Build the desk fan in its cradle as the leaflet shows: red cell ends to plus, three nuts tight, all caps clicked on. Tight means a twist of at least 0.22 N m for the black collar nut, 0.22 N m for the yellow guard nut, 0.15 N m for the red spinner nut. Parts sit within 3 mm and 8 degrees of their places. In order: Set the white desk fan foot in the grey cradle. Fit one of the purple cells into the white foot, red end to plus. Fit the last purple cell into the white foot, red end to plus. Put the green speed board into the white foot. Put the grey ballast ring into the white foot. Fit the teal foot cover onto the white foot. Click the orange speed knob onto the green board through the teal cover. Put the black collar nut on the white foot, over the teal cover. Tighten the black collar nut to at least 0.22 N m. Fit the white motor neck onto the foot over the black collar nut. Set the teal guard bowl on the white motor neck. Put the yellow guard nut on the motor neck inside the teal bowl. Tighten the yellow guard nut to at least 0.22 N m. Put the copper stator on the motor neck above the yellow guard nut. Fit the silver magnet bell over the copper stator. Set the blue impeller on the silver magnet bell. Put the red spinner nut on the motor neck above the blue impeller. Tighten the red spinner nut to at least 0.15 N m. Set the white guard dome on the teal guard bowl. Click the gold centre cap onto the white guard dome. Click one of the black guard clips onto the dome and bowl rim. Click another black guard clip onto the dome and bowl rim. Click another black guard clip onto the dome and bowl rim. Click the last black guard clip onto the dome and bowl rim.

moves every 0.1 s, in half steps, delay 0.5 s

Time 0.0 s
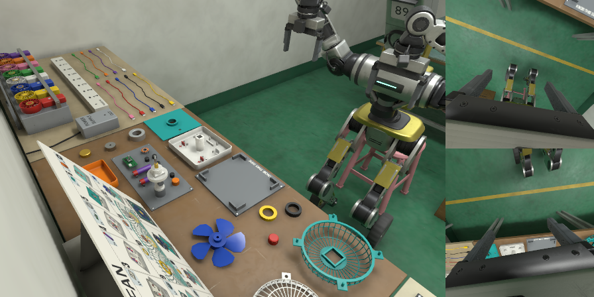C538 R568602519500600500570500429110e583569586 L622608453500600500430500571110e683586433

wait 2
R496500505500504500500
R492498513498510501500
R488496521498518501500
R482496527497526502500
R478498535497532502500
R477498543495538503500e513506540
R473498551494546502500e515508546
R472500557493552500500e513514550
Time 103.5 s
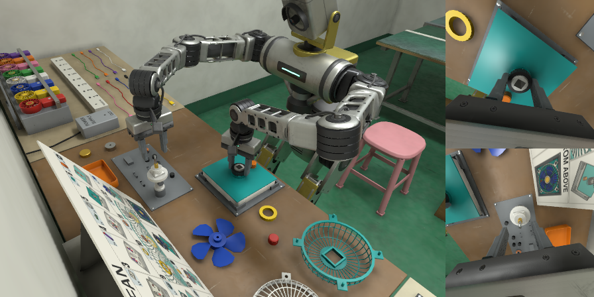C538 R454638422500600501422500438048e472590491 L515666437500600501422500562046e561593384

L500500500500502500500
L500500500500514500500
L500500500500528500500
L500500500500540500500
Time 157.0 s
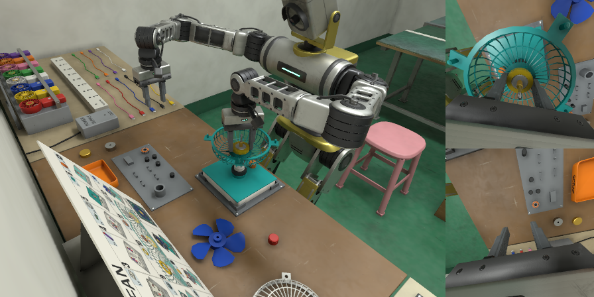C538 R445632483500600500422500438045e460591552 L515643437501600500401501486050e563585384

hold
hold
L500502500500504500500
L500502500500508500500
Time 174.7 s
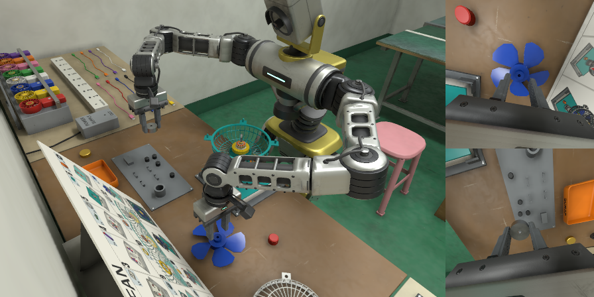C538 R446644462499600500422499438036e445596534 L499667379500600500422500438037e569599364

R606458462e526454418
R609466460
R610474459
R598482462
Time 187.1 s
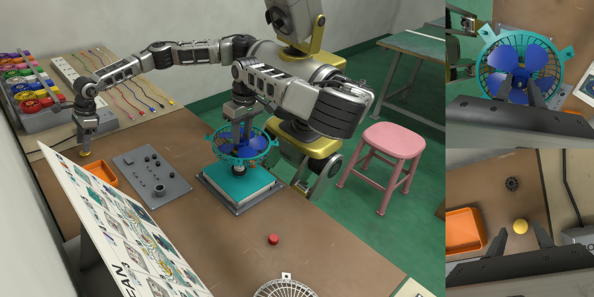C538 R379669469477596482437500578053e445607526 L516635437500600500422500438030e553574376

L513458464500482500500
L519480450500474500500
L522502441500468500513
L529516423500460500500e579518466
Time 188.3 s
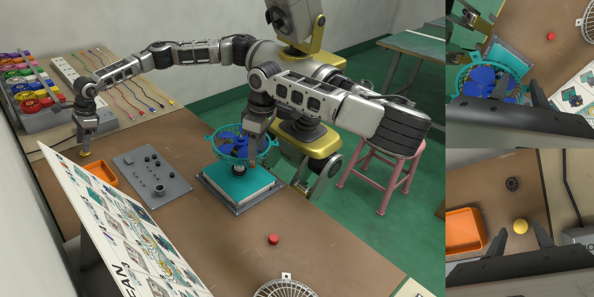C538 R379669469477596482437500578053e445607526 L525631412500600501457500410043e581577366

L521580443500470500500
L514562461497480500500
L508542477497490500500e506504501
L503522490498496501500e503500500
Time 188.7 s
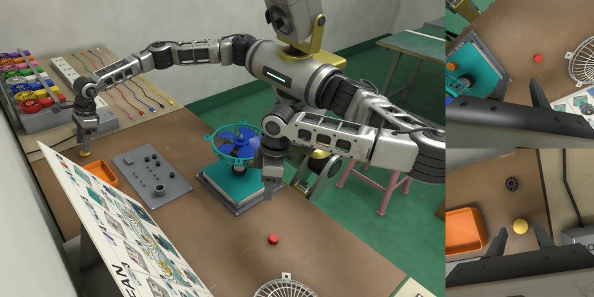C538 R379669469477596482437500578053e445607526 L532649394500600500491500400043e597589363

hold
hold
hold
hold
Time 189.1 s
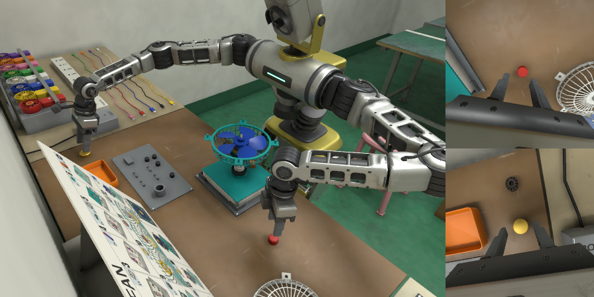C538 R379669469477596482437500578053e445607526 L537666382500600500513500401043e605597364

L500510500502500499493
L501520502
L501528502
L500530500
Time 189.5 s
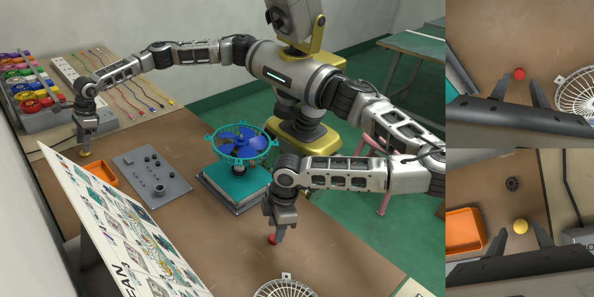C538 R379669469477596482437500578053e445607526 L537669381500600500515500401043e606597364

L498532501
L500528500
L500518500
hold
hold
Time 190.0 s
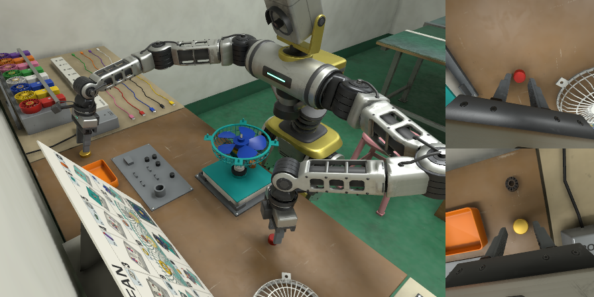C538 R379669469477596482437500578053e445607526 L537672381500600500515500401036e605598364

L500500500500500500464
hold
hold
hold
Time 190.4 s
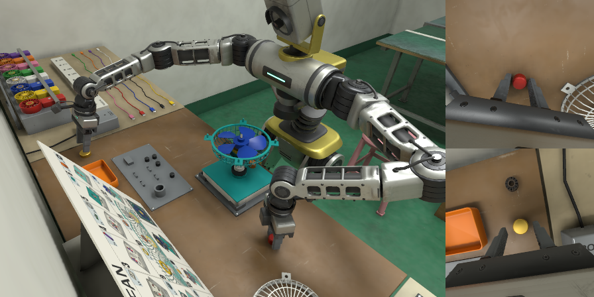C538 R379669469477596482437500578053e445607526 L537678381500600500515500401036e603600363

hold
hold
L500476503500498500500
L497452507500494500500
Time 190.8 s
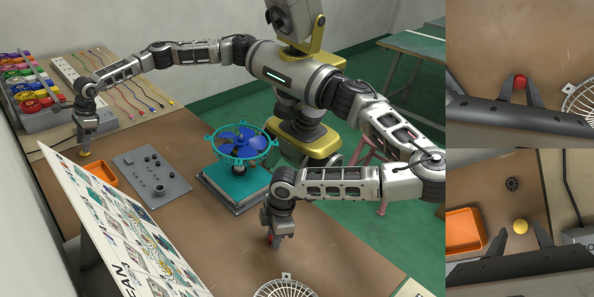C538 R379669469477596482437500578053e445607526 L537678381500600500515500401025e603600363

L490426524500484500500
L483412542500474500500e486468498
L478402555500464500500e469458498
L475400565502458499500
L474398570500454497500
L473400573500454497500
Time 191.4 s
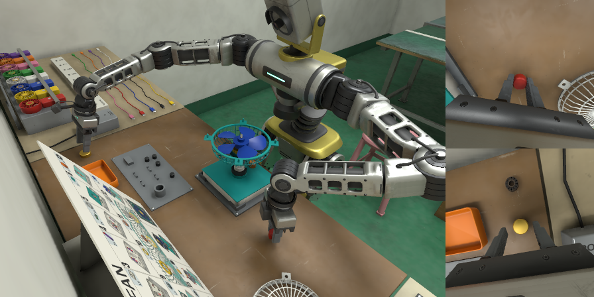C538 R379669469477596482437500578053e445607526 L537673381500600500517500401025e604598363

L471406577500450500500
L469412581501446502500e431430520
L466426590502440499500e421422531
L462440598502436499500
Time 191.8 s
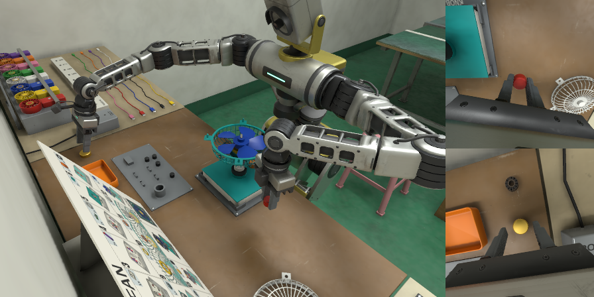C538 R379669469477596482437500578053e445607526 L533653392499600500540500408025e599591363

L465460593500440500500
L470476582501446502500
L472488571503452500500
L473498563503458500500
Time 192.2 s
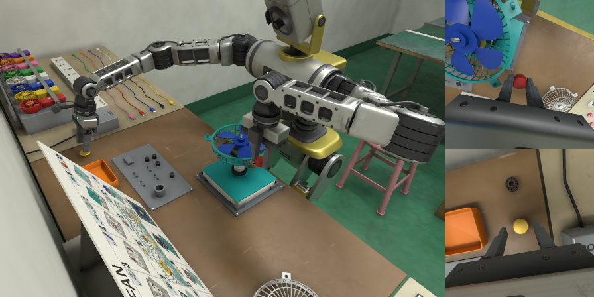C538 R379669469477596482437500578053e445607526 L526631411500600500574500433025e584578365

L483518542500472500500
L492532520500486500500
L499526506
L500510500501498502500
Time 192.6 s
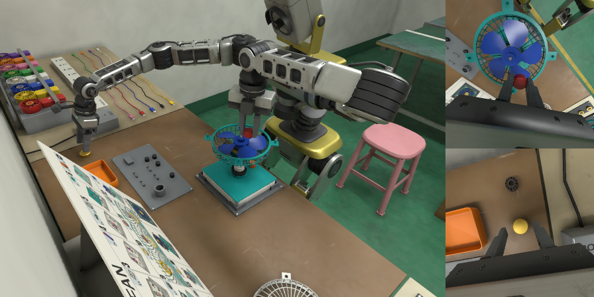C538 R379669469477596482437500578053e445607526 L519623429500600500595500469025e568564374

hold
L500500500
hold
L500504500
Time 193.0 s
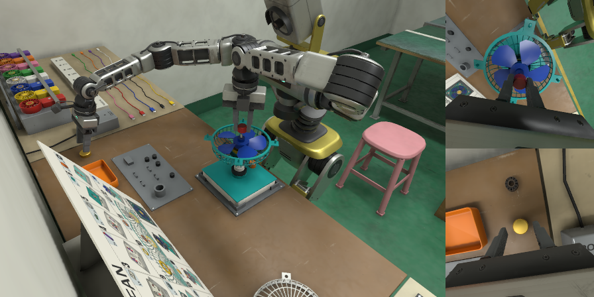C538 R379669469477596482437500578053e445607526 L516627437501600500599499486025e559560380

L501508502
L501512502
L498510501
L499510498
L500510500
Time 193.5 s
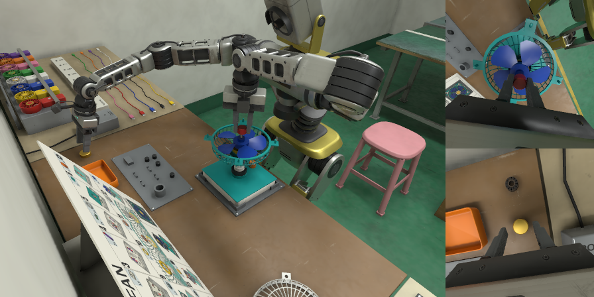C538 R379669469477596482437500578053e445607526 L516628437500600500599500487025e558561380

L500508500
L500506500
L500504500
L500504500
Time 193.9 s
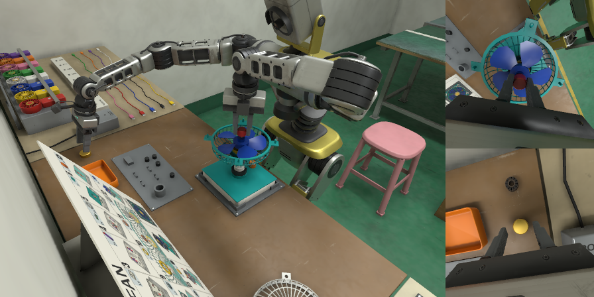C538 R379669469477596482437500578053e445607526 L515630437500600500599500487025e558561380

hold
hold
L500502500500530500500
L500502500500564500500
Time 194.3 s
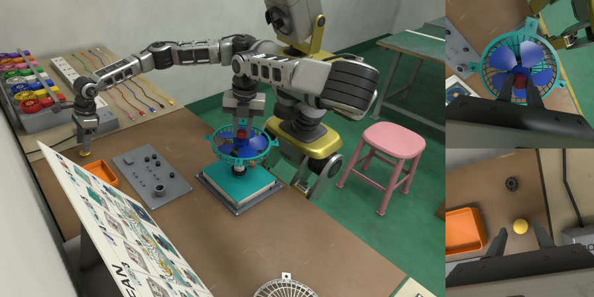C538 R379669469477596482437500578053e445607526 L516632437500600500599500487025e557562380

L500502500500590500500
L500502500500604500500e490524490
L500502500500610500500
L500502500500610500500
L500502500500608500500
